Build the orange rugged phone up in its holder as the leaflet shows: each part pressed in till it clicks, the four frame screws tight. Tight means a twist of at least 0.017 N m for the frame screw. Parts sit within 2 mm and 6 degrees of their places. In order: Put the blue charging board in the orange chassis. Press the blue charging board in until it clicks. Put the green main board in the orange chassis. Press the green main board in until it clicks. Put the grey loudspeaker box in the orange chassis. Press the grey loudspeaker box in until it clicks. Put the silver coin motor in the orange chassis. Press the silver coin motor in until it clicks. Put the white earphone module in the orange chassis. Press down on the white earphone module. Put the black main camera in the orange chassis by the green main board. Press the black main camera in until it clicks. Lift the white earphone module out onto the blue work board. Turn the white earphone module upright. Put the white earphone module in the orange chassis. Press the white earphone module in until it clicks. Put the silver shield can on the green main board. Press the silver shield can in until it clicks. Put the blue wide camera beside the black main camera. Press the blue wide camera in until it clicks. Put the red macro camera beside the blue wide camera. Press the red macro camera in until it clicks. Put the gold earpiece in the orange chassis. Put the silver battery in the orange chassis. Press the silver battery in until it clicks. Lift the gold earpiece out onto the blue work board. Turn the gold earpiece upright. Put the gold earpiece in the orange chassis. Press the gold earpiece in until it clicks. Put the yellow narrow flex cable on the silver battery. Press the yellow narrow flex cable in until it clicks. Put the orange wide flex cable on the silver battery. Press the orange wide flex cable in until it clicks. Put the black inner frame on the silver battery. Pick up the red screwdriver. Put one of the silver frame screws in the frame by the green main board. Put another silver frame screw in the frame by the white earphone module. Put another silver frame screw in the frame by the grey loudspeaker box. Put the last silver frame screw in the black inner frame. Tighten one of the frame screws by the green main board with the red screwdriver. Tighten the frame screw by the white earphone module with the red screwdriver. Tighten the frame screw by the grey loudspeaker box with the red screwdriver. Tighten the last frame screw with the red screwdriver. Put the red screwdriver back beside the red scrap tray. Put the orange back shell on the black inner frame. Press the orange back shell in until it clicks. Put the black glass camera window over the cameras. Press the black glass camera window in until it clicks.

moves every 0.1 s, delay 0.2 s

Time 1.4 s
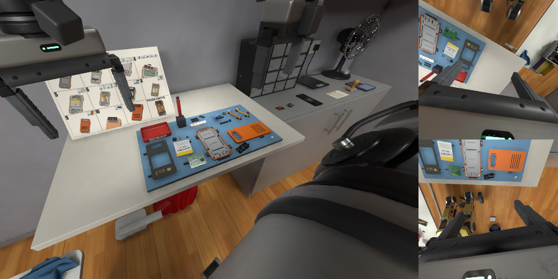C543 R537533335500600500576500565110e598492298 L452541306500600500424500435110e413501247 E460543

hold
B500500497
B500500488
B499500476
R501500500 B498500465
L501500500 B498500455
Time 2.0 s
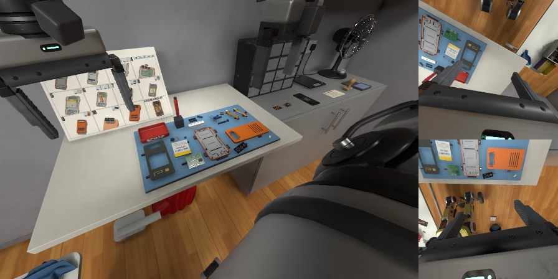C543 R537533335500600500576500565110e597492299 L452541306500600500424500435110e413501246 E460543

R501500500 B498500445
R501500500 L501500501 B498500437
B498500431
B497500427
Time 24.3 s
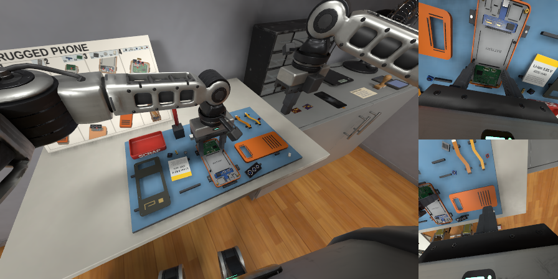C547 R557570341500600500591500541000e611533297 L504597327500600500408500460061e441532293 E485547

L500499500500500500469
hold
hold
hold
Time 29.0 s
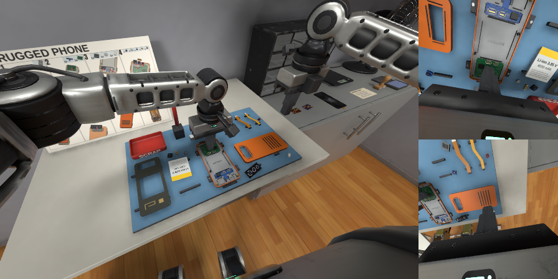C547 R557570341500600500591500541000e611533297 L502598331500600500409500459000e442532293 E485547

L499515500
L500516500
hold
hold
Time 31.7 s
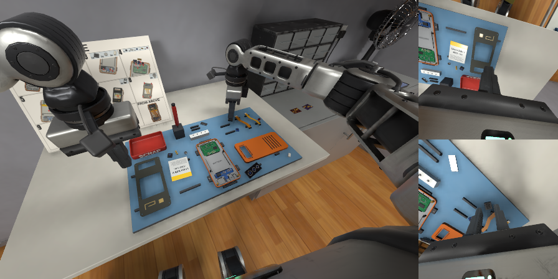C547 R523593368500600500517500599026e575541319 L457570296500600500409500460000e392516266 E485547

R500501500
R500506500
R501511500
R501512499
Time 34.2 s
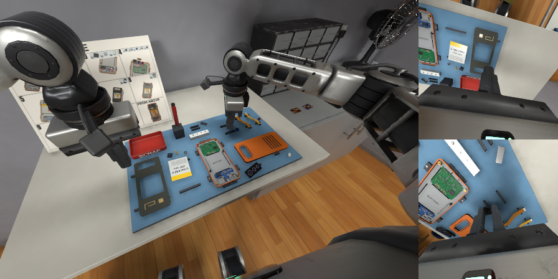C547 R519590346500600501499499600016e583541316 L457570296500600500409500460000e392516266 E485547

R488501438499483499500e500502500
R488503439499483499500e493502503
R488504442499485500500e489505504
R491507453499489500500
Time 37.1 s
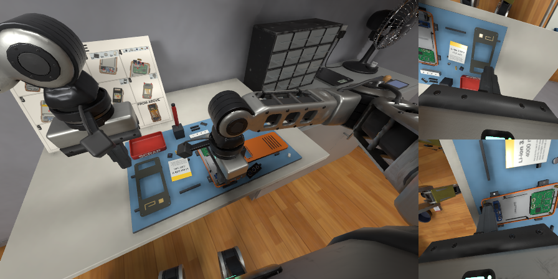C547 R510595301500600500459500591000e580547316 L457570296500600500409500459000e392516266 E485547

R501502500
R502504501
R501505501
R500505500
R500506500
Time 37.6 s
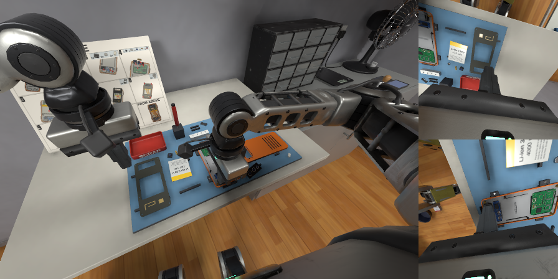C547 R511596301500600500459500591000e581547316 L457570296500600500409500460000e392516266 E485547

R500507500
R500510500
R500514500
hold
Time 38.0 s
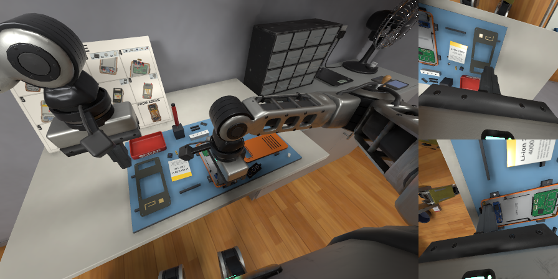C547 R510598301500600500459500591000e581548316 L457570296500600500409500460000e392516266 E485547

hold
R500508500
R500503500
R500502500
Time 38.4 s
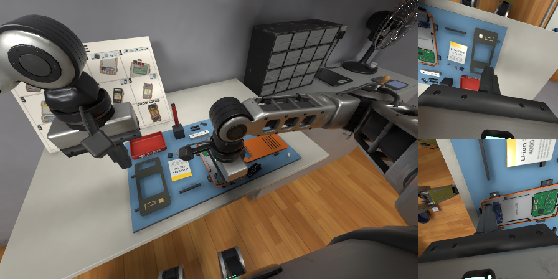C547 R510598302500600501459499591000e581548316 L457570296500600500409500460000e392517267 E485547

hold
hold
hold
R500494500 L508501510500500500519
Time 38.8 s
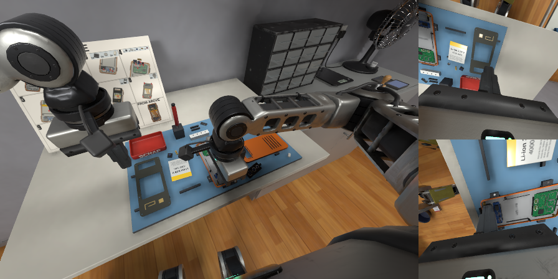C547 R510598301500600500459500591000e581548316 L457570296500600500409500460000e392516266 E485547

R502485501 L517503520
R510480509 L524511528
R520479517 L528520533
R530476525 L530527534
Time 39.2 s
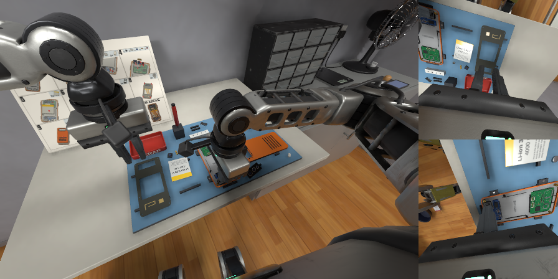C547 R511593302500600500459500591000e581547316 L462571302500600500409500459019e395517270 E485547

R537474532 L529530533
R541474535 L527531532
R542476535 L525531530e532514518
R542478536 L520527523
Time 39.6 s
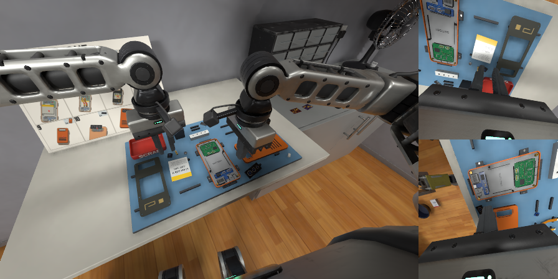C547 R525583314500600500459500591000e594540310 L475583316500600499409499459019e409522282 E485547

R543479536e522487481 L514520516
R543481536 L507511508
R541485534
R533492528
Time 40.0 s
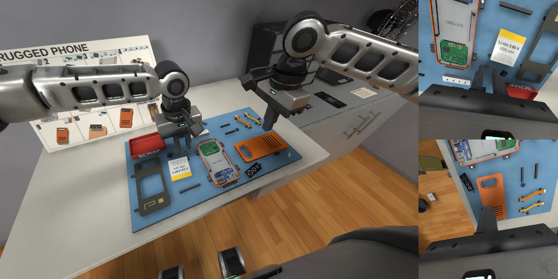C547 R544572330500600500460500591000e607533301 L483593325500600499409500459019e421528288 E485547

R524499521
R513502511
R504501504
hold
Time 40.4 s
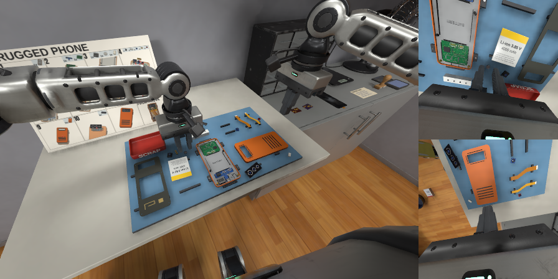C547 R557569341500600499460500591000e611532297 L483593325500600500409500460019e421528289 E485547

hold
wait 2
R500500499
hold
hold
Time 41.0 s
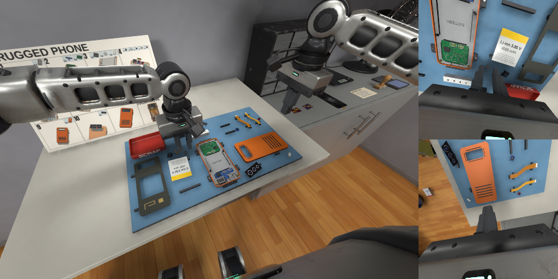C547 R557569341500600500459500591000e611532297 L483593326500600500409500460019e421528289 E485547

hold
L500506500500500500496
L500511499
L500513499
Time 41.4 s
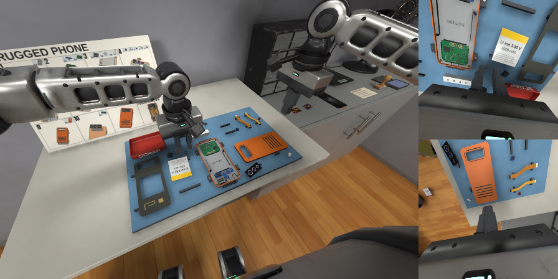C547 R557569341500600500459500591000e611532296 L483593326500600500409500459018e421528289 E485547

L500511500
L500508500
L500505500
hold
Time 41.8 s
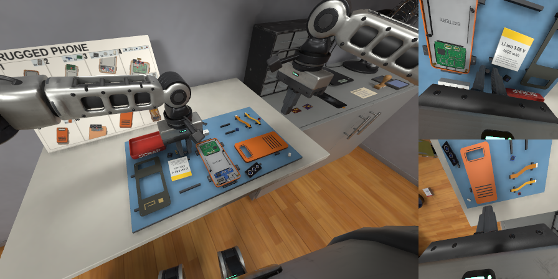C547 R557569341500600500459500591000e611532296 L483598325500600500409500459015e422531289 E485547

hold
L500500500500500500493
hold
hold
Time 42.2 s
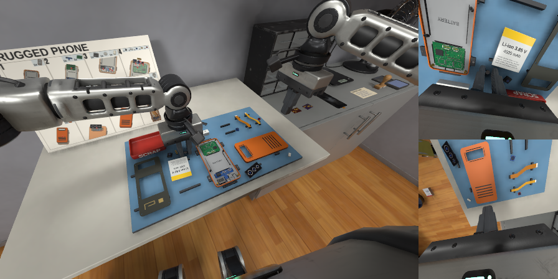C547 R557569341500600500459500591000e611532296 L483599325500600500409500459014e422532289 E485547

hold
L500500500500500500497
L500500500500500500505
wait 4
L500492500
L503484499500501500500
L513482492500509500500
L525484484500520500500
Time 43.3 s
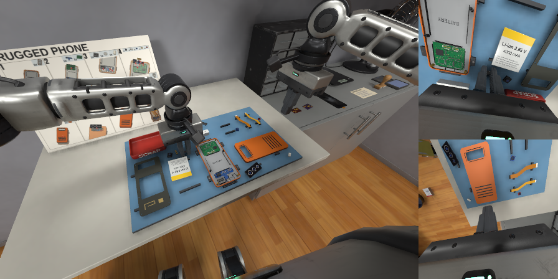C547 R557570341500600500459500591000e611532296 L483598325500600500409500460009e421531289 E485547

L538487477500533500500e523492507
L547492472500544500500e531493508
R500501500 L550498470500548500500
L548503471500545500500
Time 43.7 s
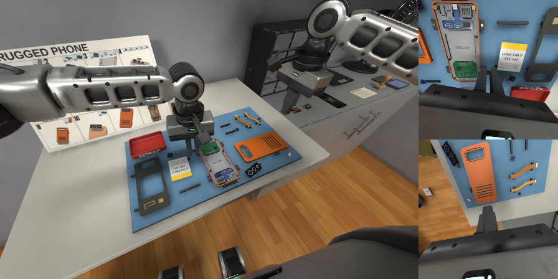C547 R557570341500600500459500591000e612532296 L493591319500600500401500488009e427528291 E485547

L539507476500534500500
L528509483500523500500
L514507491499512499500
hold
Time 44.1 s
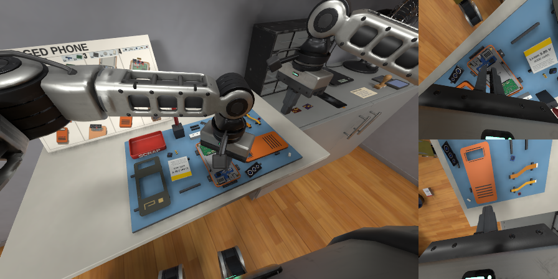C547 R557569341500600500459500591000e611532297 L513591307499600500414499550009e443528293 E485547

hold
hold
L500506500
L500511500
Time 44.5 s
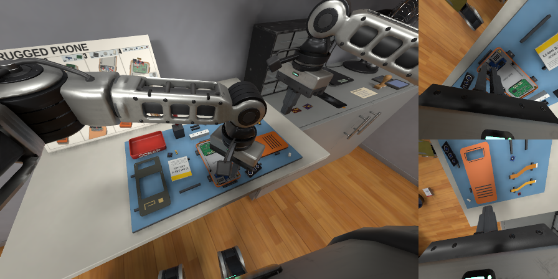C547 R557569341500600500459500591000e611532297 L517593305500600499419501559009e446530294 E485547

L500510500
L500506500
L500503500
L500502500501500500510
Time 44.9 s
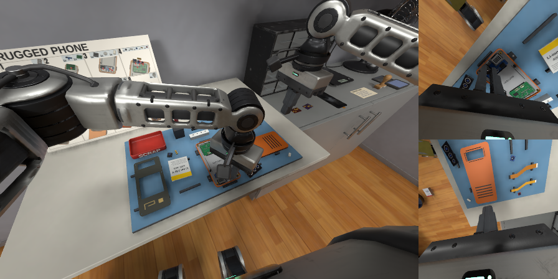C547 R557569341500600500459500591000e611532296 L517597305500600499419501559009e446531293 E485547

L500501500501500500506
L500499500
L500494500
L500489500
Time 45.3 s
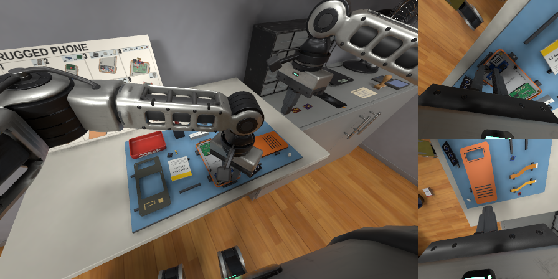C547 R557569341500600500459500591000e611532297 L517597305500600500419500559016e446532294 E485547

L500492500
hold
L500500500
L500500500500500500485
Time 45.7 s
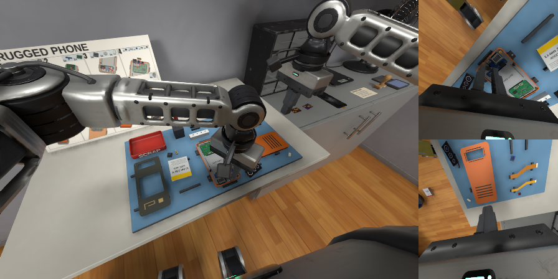C547 R557569341500600500459500591000e611532297 L517594305500600500419500559015e446530294 E485547

hold
hold
hold
L500502501
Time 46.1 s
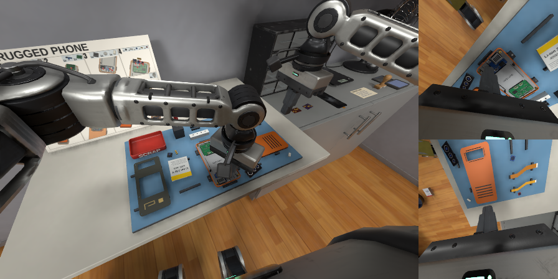C547 R557569341500600500459500591000e611532297 L517594305500600500419500559000e446530294 E485547

L501504502
L502506502e504500500
L501506501
L500506500
L500507500
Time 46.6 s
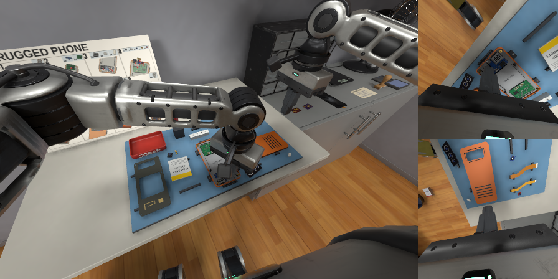C548 R557570341500600500459500591000e611532296 L517596305500600500419500559000e446531293 E485547

L500509501
L500513500
L500514500
L500514500499500501500
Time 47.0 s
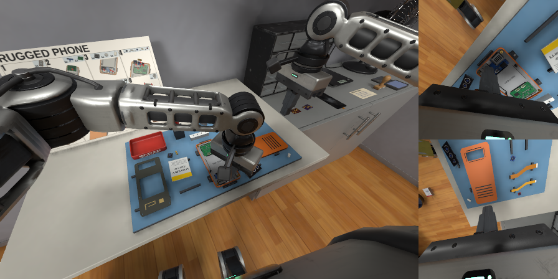C547 R557570341500600500459500591000e612532297 L517598306501600501419500559000e447532294 E485547

L500511500
L500506500
L500503500
hold
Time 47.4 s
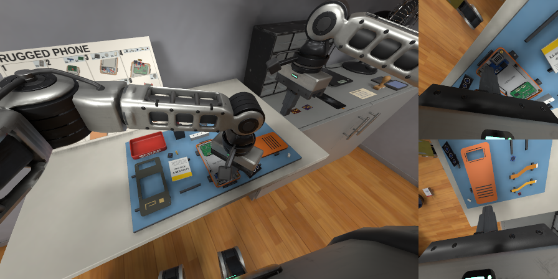C547 R557570341500600500459500591000e612532297 L517598306500600500419500559000e447532294 E485547

hold
R504502493500509500523 L500494500
R508506485500520500500 L498486500
R512518478500530500500 L488479499
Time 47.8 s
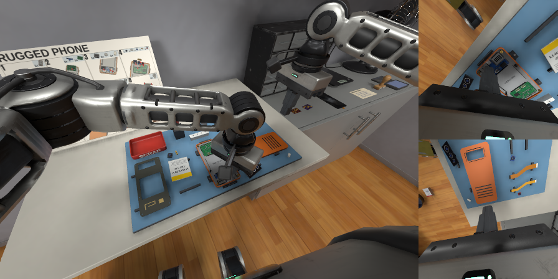C547 R558570341500600500461500592000e612532296 L517598305500600500419500559000e447532294 E485547

R513530475500537500500 L475478497
R513538475500539500500 L461476496e461483495
R512539476500537500500 L451474495e450482490
R510533480500527500500 L447474494e446484485
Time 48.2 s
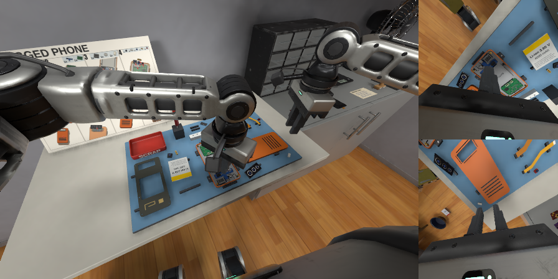C547 R563580331500600500508500600023e618533288 L509589304500600500419500559000e441528293 E485547

R507525487500517500500 L445476493e449487481
R503514494500508500500 L444477494e449489476
L444479494e449491471
R500500500 L444481494
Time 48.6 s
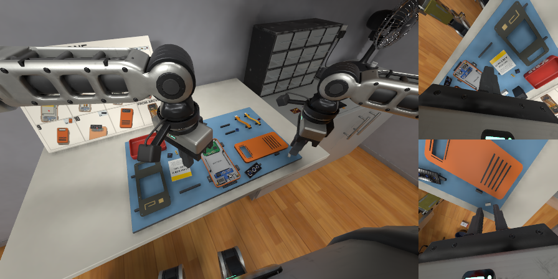C547 R567593323500600500543500590023e623533279 L486578302500600500419500559000e418521287 E485547

L446485494
L456492495
L468498496
L483501498
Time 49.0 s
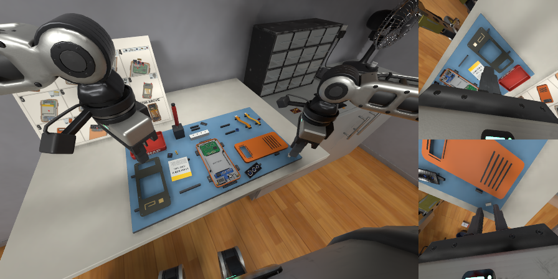C547 R567593323500600500543500590023e623533278 L463570299500600500419500559000e398519273 E485547

hold
hold
L500500500
R500501500
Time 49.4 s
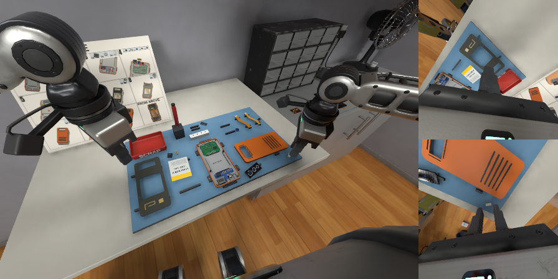C547 R567593323500600500543500590023e623533278 L456570298500600500419500559000e391520267 E485547

R500505500
R500510500
R500512500
R500512500
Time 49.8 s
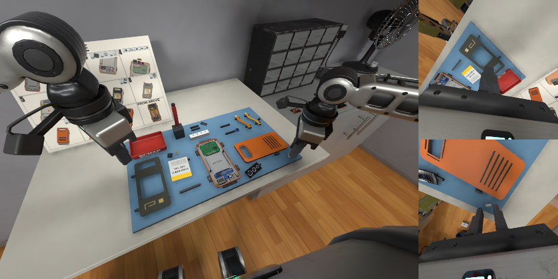C547 R567595323500600500543500590023e623534278 L456570298500600500419500559000e392519267 E485547

R500508500
R500505500
hold
hold
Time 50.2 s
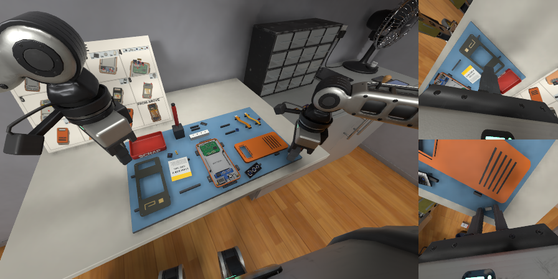C547 R567599323500600500543500590023e623534279 L456570298500600500419500559000e392519267 E485547

R500499500500500500496
hold
hold
R501500500500500500491
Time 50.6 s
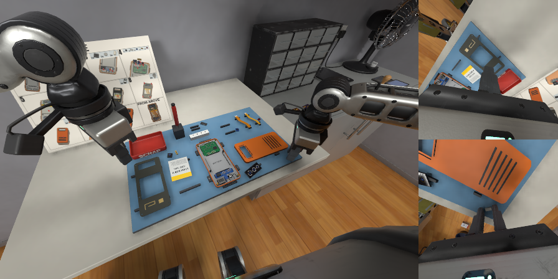C547 R567599323500600500543500590019e623535279 L456570298500600500419500559000e392519267 E485547

hold
hold
hold
R500500500500500500513
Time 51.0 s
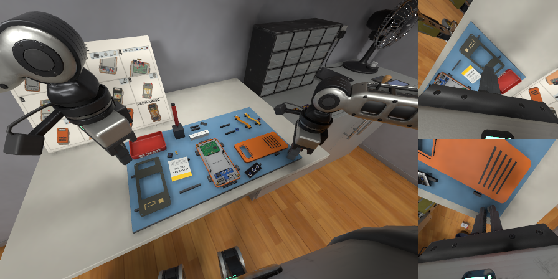C547 R567599323500600500543500590010e623534279 L456570298500600500419500559000e392519267 E485547

hold
hold
hold
R500497500
R500492500
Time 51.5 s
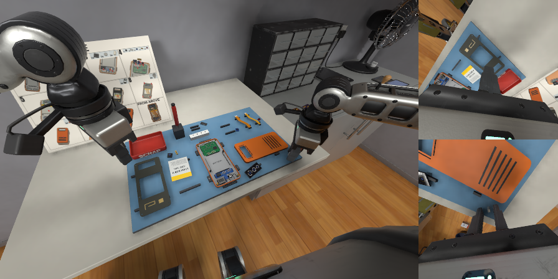C547 R567599323500600500543500590023e623534279 L456570298500600500419500559000e392519267 E485547

R500488500
R500486500
R499489500
hold
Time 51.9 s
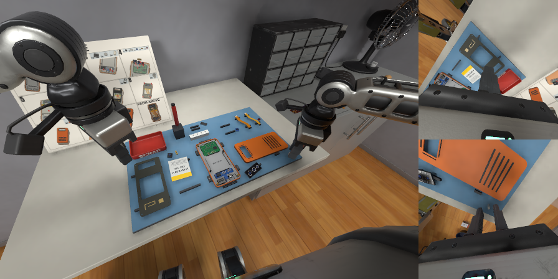C547 R567595323500600500543500590023e623534279 L456570298500600500419500559000e392519267 E485547

hold
hold
R500501501500506500493
R500501501500512500500
R500501501500514500500
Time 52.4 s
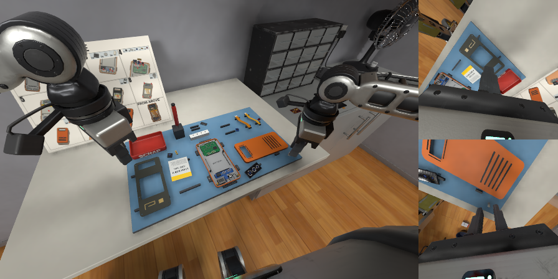C547 R567593323500600500543500590023e623534279 L456570298500600500419500559000e392519267 E485547

R499502501500513500500
R499505501500508500500
R500509500
R501510500
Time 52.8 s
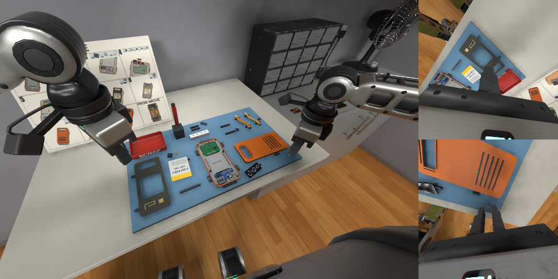C547 R566594324500600500559500580016e623534279 L456570298500600500419500559000e392519267 E485547

R500510500
R500507500
R500504500
hold
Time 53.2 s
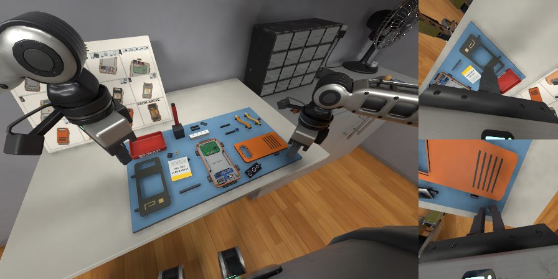C547 R566598324500600500561500579016e622535279 L456570298500600500419500559000e392519267 E485547

hold
R500500500500500500496
hold
R500500500500500500495
